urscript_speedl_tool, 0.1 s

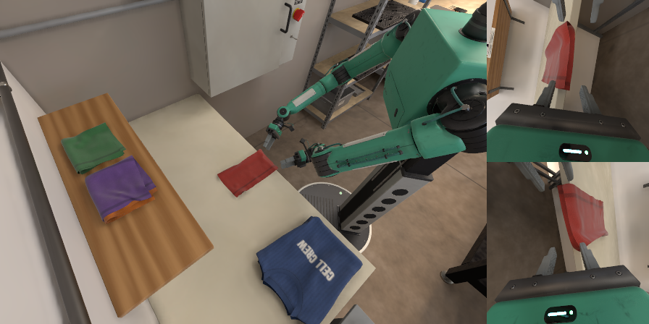R 184 989 822, -43 53 -73, -43 -83 -35, 48. L 266 999 708, -93 31 -21, 26 94 21, 50. Base. Camera 1776, 4 81 58, 100 -5 0

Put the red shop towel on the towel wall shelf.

speedl(in_tool([-0.009, 0.030, 0.040, 0.00, 0.00, 0.00]), a=5) # right
rq_move(125) # right
speedl(in_tool([0.008, -0.016, 0.037, 0.01, -0.01, 0.03]), a=5) # left
rq_move(130) # left
set_base([0.000, 0.000, 0.00])
